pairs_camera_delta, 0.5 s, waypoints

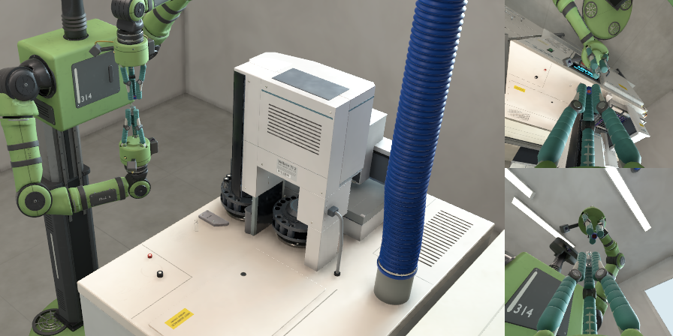R -317 -147 1768, 4 -85 -53, 88 28 -39, 10. L -302 -190 1716, -3 85 53, -31 -51 80, 11. Camera 1096, 4 -84 -53

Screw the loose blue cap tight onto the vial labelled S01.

R: position x=+1 y=+1 z=+0 rotation rx=+0.0 ry=+0.0 rz=+0.0 grip=-10 | L: position x=-13 y=-3 z=+21 rotation rx=+0.4 ry=-1.8 rz=-0.4 grip=-11
